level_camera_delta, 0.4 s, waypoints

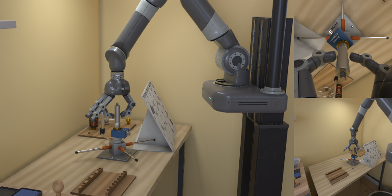R -123 477 1708, 0 100 0, -90 0 -43, 29, tips 0 -27 158, 30 124 157, 0 25 160, -30 125 157. Base. Camera 656, 0 22 98, 100 -2 0

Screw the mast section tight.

R500500500500403500486t500506499i500500500m500492499r500499501 B500500500
